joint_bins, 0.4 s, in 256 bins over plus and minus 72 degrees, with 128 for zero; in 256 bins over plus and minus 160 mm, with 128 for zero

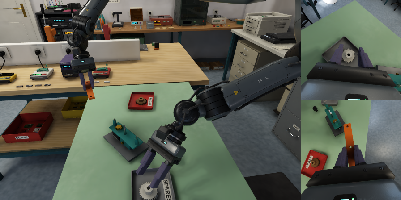R joints 81 37 -126 63 -14 34 -117, 620 -225 1016, 19 62 -76, 96 -29 0, 23. L joints 33 30 -59 68 -1 -39 -114, 663 238 939, 73 5 -68, 6 -100 -1, 46. Torso joints 634. Base. Camera 854 489 1401, -53 -65 -54, -77 63 -1

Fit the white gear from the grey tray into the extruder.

128 128 128 128 128 128 128 0 128 126 127 122 130 132 128 125 128 128 128 128
